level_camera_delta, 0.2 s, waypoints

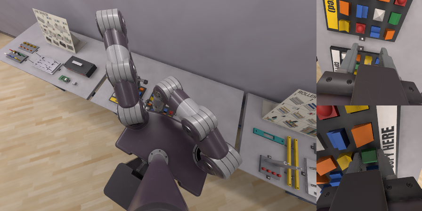R -1 854 265, 0 100 0, -41 0 -91, 38. L -169 744 428, 0 100 0, 40 0 91, 49. Base. Camera 887, 0 93 36, 100 0 0

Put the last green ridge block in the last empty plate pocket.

R500493500500500501499 L514500528500499500500 B499500501
